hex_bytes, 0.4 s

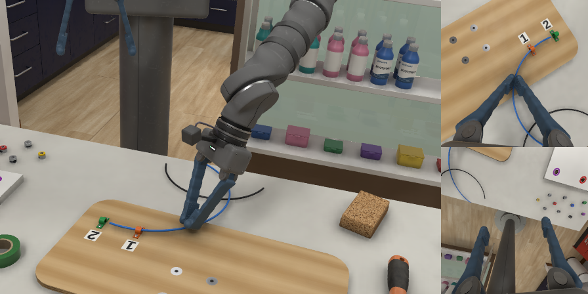R -220 341 990, 0 100 0, -98 0 -22, 124. L -3 555 728, -33 91 -27, -54 5 84, 0. Camera 583, 4 48 88, 100 -9 0

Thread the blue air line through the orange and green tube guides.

80080180080080080100082B7FA8127DC80484EFFF
